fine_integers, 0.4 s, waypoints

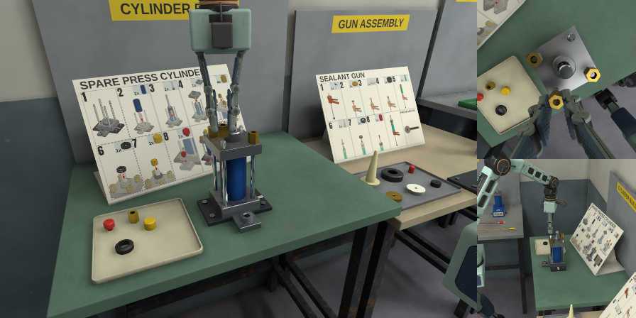R 479 246 225, 0 0 -100, -33 -94 0, 18. Base. Camera -9 458 400, 80 -40 -44, -45 -89 -1
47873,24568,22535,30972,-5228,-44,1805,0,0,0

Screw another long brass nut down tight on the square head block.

47879,24564,21451,30983,-5181,19,1156,-13,2,0
